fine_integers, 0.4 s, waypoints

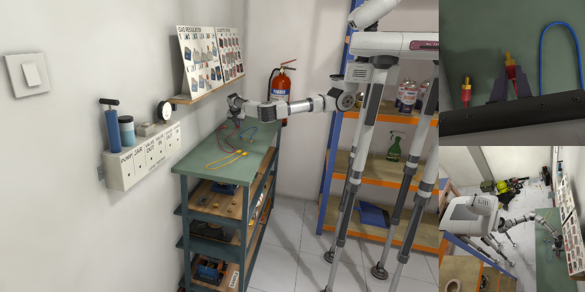R 819 -172 830, 3 -50 -87, -100 -5 -1, 14. Base. Camera 231 1455 1392, 37 -85 -38, -91 -41 1
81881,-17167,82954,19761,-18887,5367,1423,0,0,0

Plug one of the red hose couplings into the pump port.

73869,-17861,93742,24377,-13953,6614,0,-6,2,1
